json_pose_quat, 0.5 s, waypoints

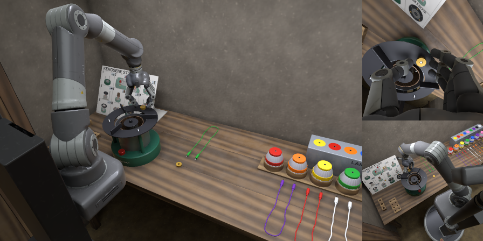R 578 215 1031, 1 -2 -100, 66 -75 2, 39, tips 0 -36 176, 30 27 178, 0 27 178, -30 27 178. Base. Camera -260 -678 1764, 64 50 -58, 57 -82 -8
{"arm": {"position": [0.578, 0.215, 1.031], "rotation": [0.010, 0.936, 0.351, 0.003], "gripper": 0.039, "thumb": [0.000, -0.036, 0.176], "index": [0.030, 0.027, 0.178], "middle": [0.000, 0.027, 0.178], "ring": [-0.030, 0.027, 0.178]}, "base": [0.000, 0.000, 0.000]}

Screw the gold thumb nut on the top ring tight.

{"arm": {"position": [0.572, 0.214, 1.046], "rotation": [0.010, 0.923, 0.384, 0.003], "gripper": 0.034, "thumb": [0.000, -0.030, 0.176], "index": [0.030, 0.028, 0.178], "middle": [0.000, 0.028, 0.178], "ring": [-0.030, 0.028, 0.178]}}
